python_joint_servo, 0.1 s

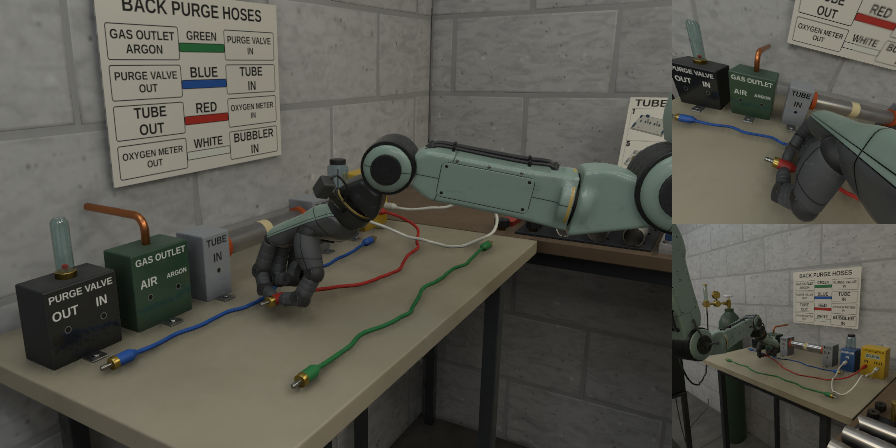R joints -28 8 92 -4 -58 40, 592 301 878, 2 37 -93, 100 -6 0, 2, tips 22 40 128, 24 69 130, 8 53 81, -13 48 73. Torso joints 747. Base. Camera -20 832 1207, 66 -71 -25, -73 -68 -1
arm.servo_j([-0.491, 0.133, 1.607, -0.070, -1.006, 0.695])
arm.gripper.move(0.002)
arm.move_thumb(0.022, 0.040, 0.128)
arm.move_index(0.024, 0.069, 0.130)
arm.move_middle(0.008, 0.053, 0.081)
arm.move_ring(-0.013, 0.048, 0.073)
torso.move(0.747)
base.move(0.000, 0.000, 0.000)

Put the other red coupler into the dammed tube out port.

arm.servo_j([-0.482, 0.135, 1.723, -0.114, -1.130, 0.755])
arm.gripper.move(0.000)
arm.move_thumb(0.023, 0.044, 0.126)
arm.move_index(0.025, 0.065, 0.128)
arm.move_middle(0.008, 0.053, 0.078)
arm.move_ring(-0.013, 0.050, 0.070)
base.move(0.000, 0.000, 0.001)
